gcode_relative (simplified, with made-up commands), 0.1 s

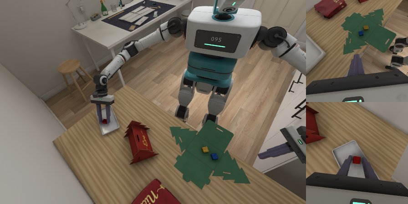R 609 -502 23, 52 13 -84, 24 -97 0, 43. L 520 328 103, 25 -47 -85, -88 -47 1, 0. Base. Camera 879 31 775, -54 -32 -78, -42 90 -9

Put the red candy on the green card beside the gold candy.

T1 G91 G1 X0.0 Y0.0 Z0.0 A0.0 B0.0 C0.0 S27.0
